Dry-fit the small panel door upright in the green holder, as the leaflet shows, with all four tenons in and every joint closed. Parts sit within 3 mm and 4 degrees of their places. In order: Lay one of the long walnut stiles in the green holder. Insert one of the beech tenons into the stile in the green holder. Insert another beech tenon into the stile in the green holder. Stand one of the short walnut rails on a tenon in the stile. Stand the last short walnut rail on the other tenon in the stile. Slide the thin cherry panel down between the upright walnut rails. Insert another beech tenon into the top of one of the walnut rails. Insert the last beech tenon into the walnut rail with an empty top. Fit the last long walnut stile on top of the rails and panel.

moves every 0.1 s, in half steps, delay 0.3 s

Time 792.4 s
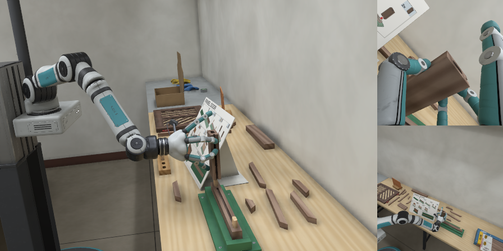C516 R511611565598507518518503402056t500462645i596469642m518530645r484531646l396465637e393543610

R496508502
R496506502
R499508503
R499506503
R499506503
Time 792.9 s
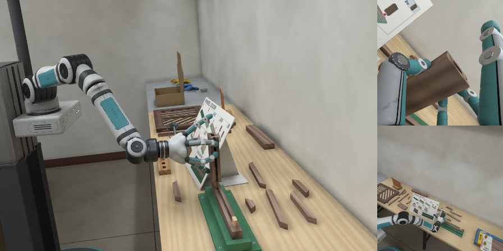C516 R511614565598507518518503402056t500462645i596469642m518530645r484531646l396465637e393545610

R497506504
R497508504
R499508503
R499508503
R496506502
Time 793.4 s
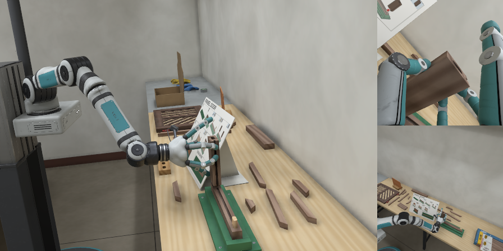C516 R511617565598507518518503402056t500462645i596469642m518530645r484531646l396466637e394547610

R496506502
R498506501
R499506503
R497508504
R497510504
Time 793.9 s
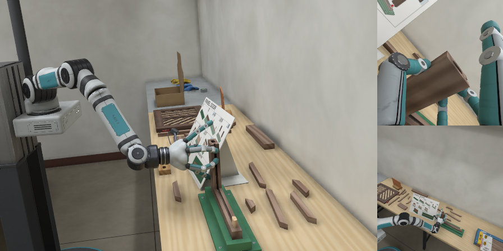C516 R511619565598507518518503402056t500462645i596469642m518530645r484531646l396465637e394549609

hold
hold
R498498501500500500500
hold
hold
hold
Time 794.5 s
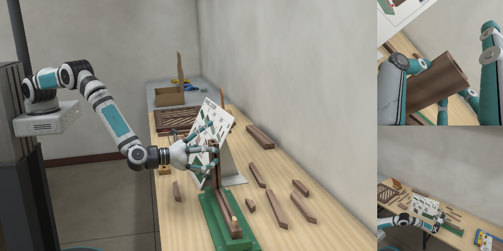C516 R511619565598507518518503402056t500462645i596469642m518530645r485531646l397465637e394550609

R496496502
Rt501541475m500465485r493464484
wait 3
R498500501t500523491m496482494r497480494l501501501
R497508504t500499500m500499500r501500500l499500500
R497510504498500501500m501500500r500501500
Rm501501500r499501500
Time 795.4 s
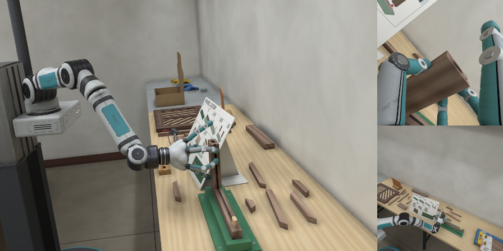C516 R511619565598507518518503402056t500462645i596469642m518530645r484531646l397465637e394550609

Rt500501500r498500500
Rt500500499m500500499r498500500
Rt500496500i501500499m503503500r495503500
Rt500490500i509497494m508508501r489508500l498500499
Rt500487501i512496491m512512501r485511500l492498493
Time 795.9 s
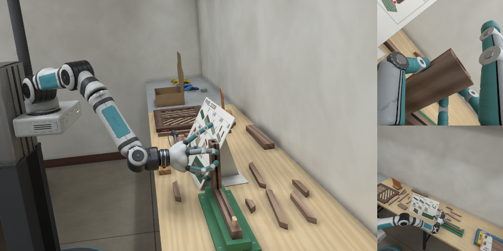C516 R511621565598507518518502402061t500459646i596469642m519533645r484534646l397465637e394550609

Rt500487501i513496490m511511501r488510500l494499495
Rt500492501i508497493m507507501l493498494
Rt500497500i507498494r497503500l496499496
Ri504499496l497499497
Rt500501500i503499497
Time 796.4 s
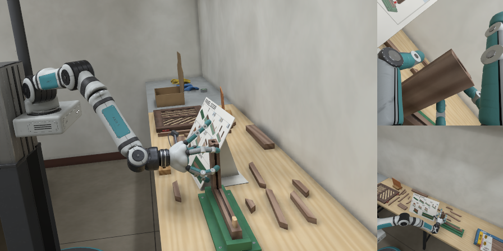C516 R511621565598507518518502402094t500444647i608465634m532545646r469545646l390464632e394550609

R491496500r499500500
R483494498
R470488498
R456484499
R448480510499502503500
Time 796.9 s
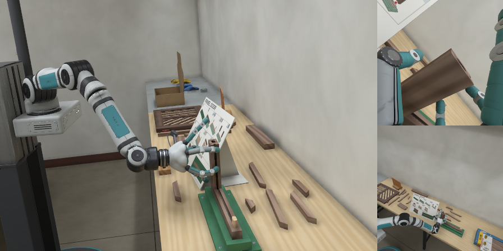C516 R509621565598507518518502402096t500444647i612464630m533546647r467545646l390464632e394549609

R447478529499502507500
R454472553499502510500
R459472575496504514500
R464476593493504517500
R465480603490502519500
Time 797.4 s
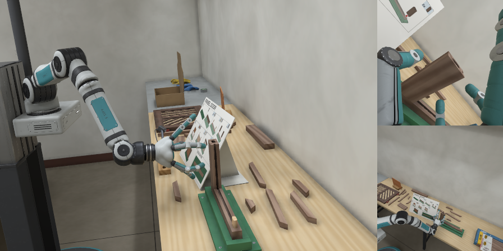C516 R497616570598512516516503401096t500444647i612464629m533546647r467545646l390464632e388533611

R467486607487500518500
R470488608485498518500
R470492608483496519500
R469494606481494519500
R469496606478492519500
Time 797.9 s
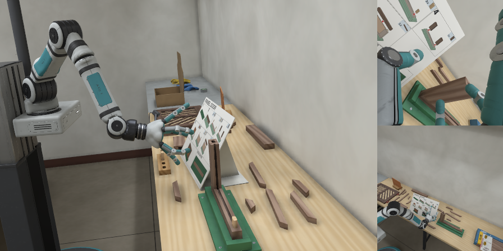C516 R489612594596527512513496401096t500444647i612464629m533546647r467545646l390464632e385514624

R469498606477490517500
R468500604476488518500
R470502603476486518500
R472504602475484516500
R474506599475482516500
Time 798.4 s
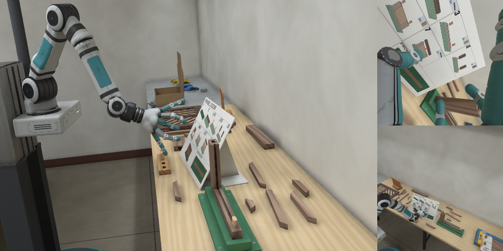C516 R479612626588547510523477405096t500444647i612464629m533546647r467545646l390464632e377496646

R477508595475480516500
R479510591475478516500
R482512587475478516500
R485512586475478516500
R488512582475478516500
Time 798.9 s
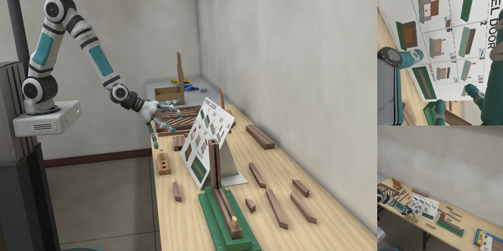C516 R473615652577562510543460419096t500444647i612464629m533546647r467545646l390464632e372490660

R491514580475476513500
R495516578477476512500
R498518579478478514500
R499516569480480513500
R498514551487484509500
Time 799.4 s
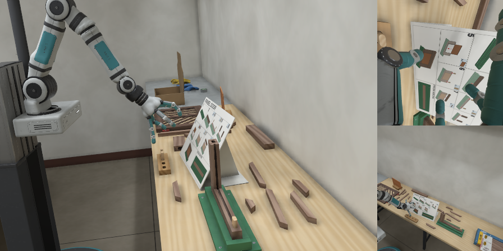C516 R470620675566575509564451441096t500444647i612464629m533546647r467545646l390464632e371489670

R500510537491488505500
R499508532493490504500
R500506534494490506500
R499506532494490506500
R499504523495492503500
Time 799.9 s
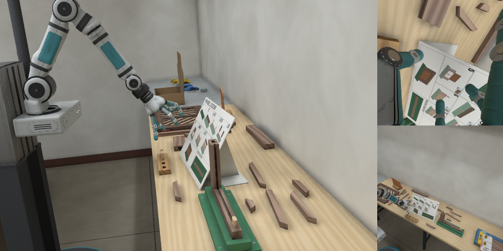C516 R470624689558581507575450457096t500444647i612464629m533546647r467545646l390464632e374491676

R498504517496494502500
R498504517496496502500
R500504516496496502500
R500502516496496502500
R500500516496496502500
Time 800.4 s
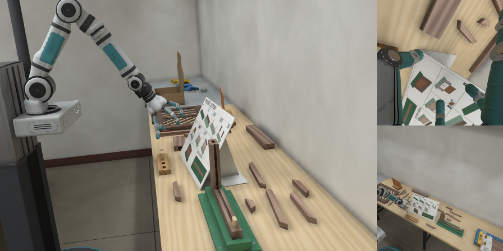C516 R470626695555583508580451465096t500444647i612464629m533546647r467545646l390464632e376492678

R499502514495496503500
R499502514495496503500
R500502516496496505500
R500502516496496505500e507504512
R501502515496496505500e498512508
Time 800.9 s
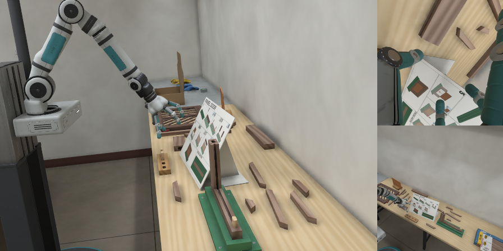C516 R470627700554584509582451470096t500444647i612464629m533546647r467545646l390464632e377493681

R497500520496494505500
R499492532494492506500
R498504542493488508500
R498510547494488510500
R499512548494488510500
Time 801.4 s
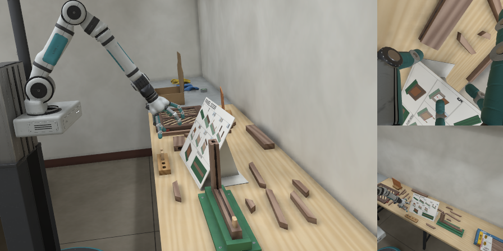C516 R471629704552585507584452474096t500444647i612464629m533546647r467545646l390464632e379494683

R498512547494486510500
R499512539493488508500
R501522556491486512500
R504534582487480518500
R505538588486478521500
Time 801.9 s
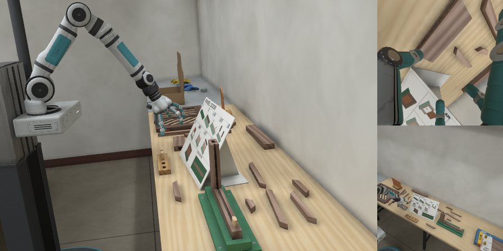C516 R471632715544589507589457485096t500444647i612464629m533546647r467545646l390464632e382497688

R506534577487480518500
R505524554491486512500
R502516533494492506500
R500506513
R499500503500500500500
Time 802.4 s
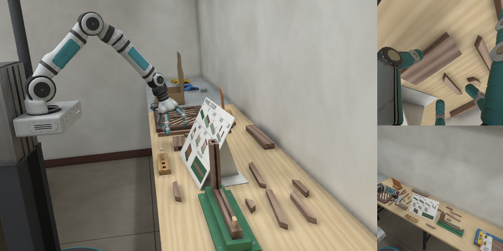C516 R472641734529596502596471504096t500444647i612464629m533546647r467545646l390464632e390507699

hold
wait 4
R500498496
R502498495499500498500
R505498493498498496500
R509500491499498494500
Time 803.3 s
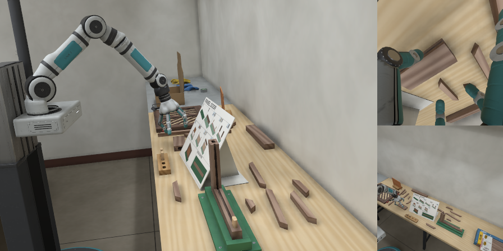C516 R473643737527596501596473507096t500444647i612464629m533546647r467545646l390464632e392510702

R512500489499498494500
R515500490498498492500
R517500489500498491500
R518502488499496489500
R520502487499496489500
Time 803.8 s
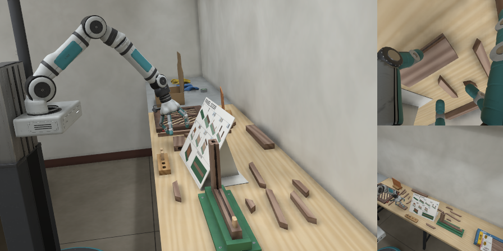C516 R475643735531595500595469509096t500444647i612464629m533546647r467545646l390464632e392511702

R521502488500494488500
R521500488500494488500
R522502490500492488500
R521504493502490487500
R518504495505490488500
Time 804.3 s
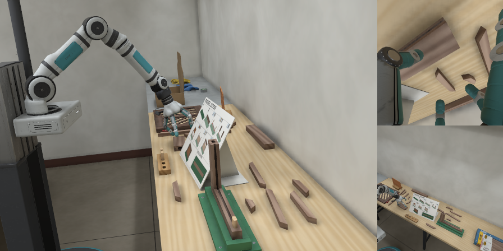C516 R482644733540591501591460513096t500444647i612464629m533546647r467545646l390464632e394512701

R512504498506488490500
R512506500504486491500
R508510502505486493500
R503510505509484495500
R497510511510482497500
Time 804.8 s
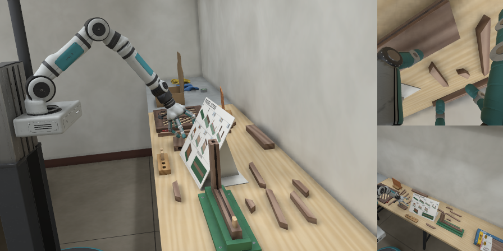C516 R487646732549587508585451520096t500444647i612464629m533546647r467545646l390464632e396514699

R493510515511484499500
R492510523513486502500t500498500
R495506532516486505500
R496500543518488508500t500492502
R496494550519490510500t500489502
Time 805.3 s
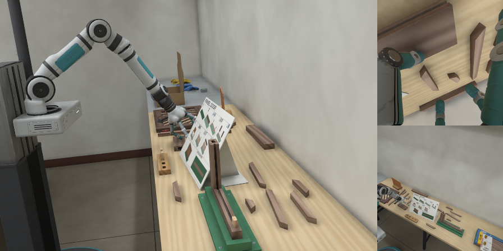C516 R487648735549584522579446528092t500450646i612464629m533546647r467545646l390464632e398515697

R495488553520494512500t500488502
R491484550519496515500t500489501
R487484543516496516500t500492501
R483486536510496518500t500499500
R480488527506498519500t500504500
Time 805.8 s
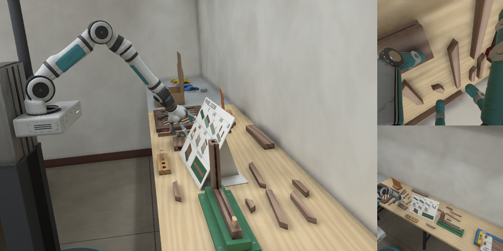C516 R485647748539583539582449527097t500443647i612464629m533546647r467545646l390464632e400517698

R478490519503498521500t500505499
R478494510498500522500
R477496504495502521500t500502500
R477496496493502520500t500501500
R481496490490504519500
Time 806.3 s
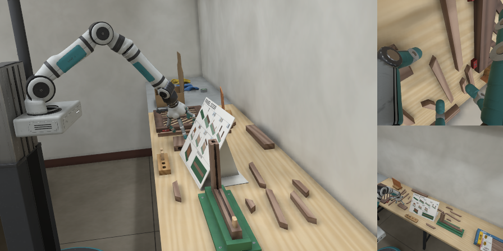C516 R480645756522587545589464526097t500443647i612464629m533546647r467545646l390464632e400518699

R484498484485506519500
R488498482484508516500
R490498478483508514500
R491498475482508512500
R494496472481510508500
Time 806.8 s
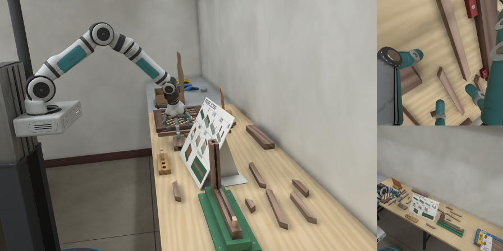C516 R475645754507593535595483525096t500444647i612464629m533546647r467545646l390464632e400519701

R498494471481510506500
R500494470482510505500
R501494472482510505500
R502492474484510504500
R503492476485508501500
